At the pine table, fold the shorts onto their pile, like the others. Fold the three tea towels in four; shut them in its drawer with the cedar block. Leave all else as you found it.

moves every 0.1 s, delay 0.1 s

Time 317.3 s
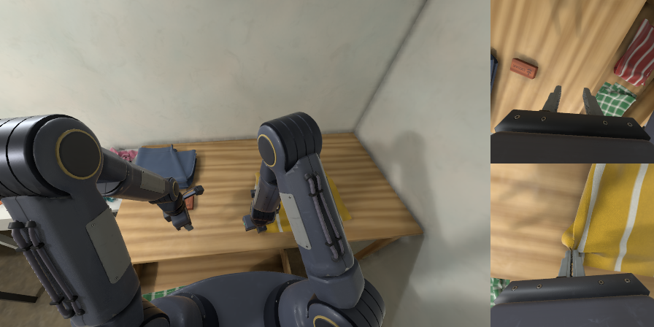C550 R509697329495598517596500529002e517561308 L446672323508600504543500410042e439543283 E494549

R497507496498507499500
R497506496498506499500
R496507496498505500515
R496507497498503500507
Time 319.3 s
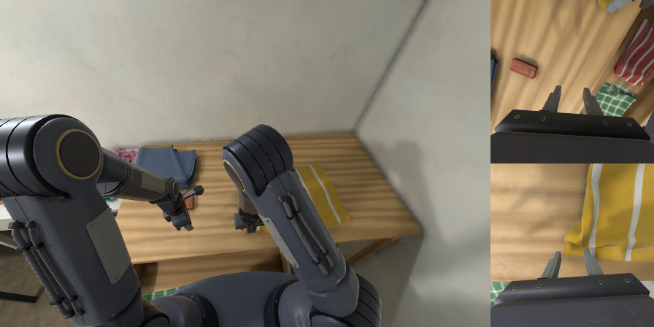C550 R502691327498599514598500518043e504556293 L446672323508600504543500410042e439543283 E494549

R524471500498484499500
R533472501498483499500
R539475502498484499500
R543478503499484499500
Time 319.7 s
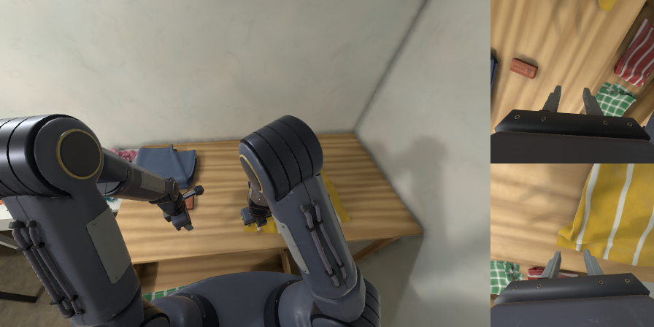C550 R512680328496599511592499539043e517547289 L446673323508600504543500410042e439543283 E494549

R545482502499485499500
R546485502499485499500
R547488503498485499500
R548491503498484499500
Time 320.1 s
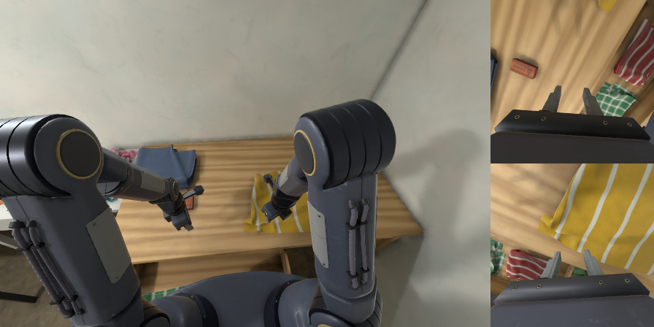C550 R528673329495600508583500556043e530542288 L446673323508600504543500410042e439543283 E494549

R547494503499484498500e529503510
R548497503499483498500e527505512
R548499504499482498500e526507514
R548501505500483498500
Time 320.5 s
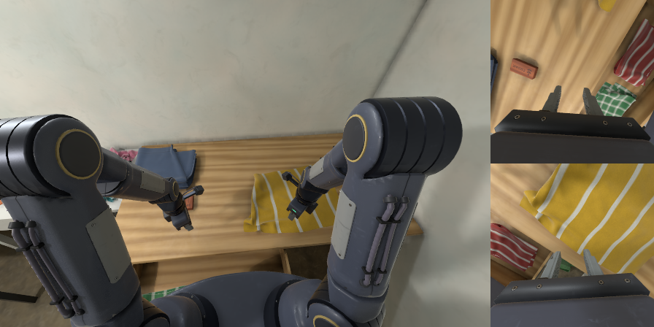C550 R550670331495600504565500576043e548541290 L446672323508600504543500410042e439543283 E494549

R548501505500483498500
R548502505500483498500
R548502505500483498500
R548503505499483498500
